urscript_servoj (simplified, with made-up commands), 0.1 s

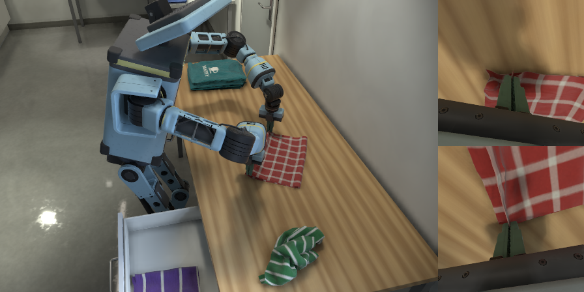R joints 98 24 -118 102 75 -61 13, 406 -104 813, 2 0 -100, 94 -33 2, 2. L joints 95 31 -111 82 -96 63 -56, 514 198 818, 2 -1 -100, 94 -33 2, 3. Torso joints 486. Base. Camera 316 -1237 1893, -3 77 -64, 100 4 0
right: servoj([1.7089, 0.4227, -2.0640, 1.7766, 1.3040, -1.0679, 0.2186])
right: rq_move(251)
left: servoj([1.6584, 0.5458, -1.9295, 1.4265, -1.6764, 1.0924, -0.9735])
left: rq_move(249)
set_torso([0.486])
set_base([0.000, 0.000, 0.0000])

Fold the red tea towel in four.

right: servoj([1.6969, 0.4171, -2.0638, 1.7806, 1.3018, -1.0694, 0.2362])
right: rq_move(245)
left: servoj([1.6522, 0.5462, -1.9332, 1.4242, -1.6695, 1.1019, -0.9872])
left: rq_move(250)
set_base([0.000, 0.000, 0.0004])
